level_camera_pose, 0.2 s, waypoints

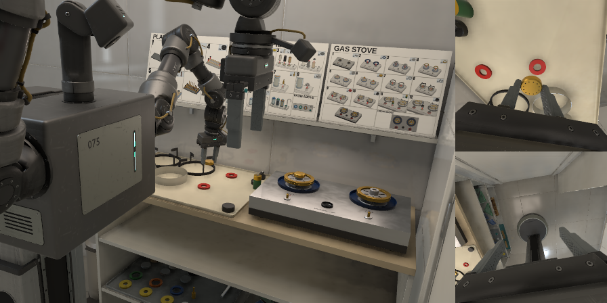R 38 152 597, 0 100 0, -35 0 -94, 110. L -51 507 1476, -9 98 15, -86 0 -51, 41. Base. Camera 631, 2 30 95, 100 -5 0
R510538399500600500465500406110 L487627619491598515414500449041 B500500500

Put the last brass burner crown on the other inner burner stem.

L502625613492598516410500457031
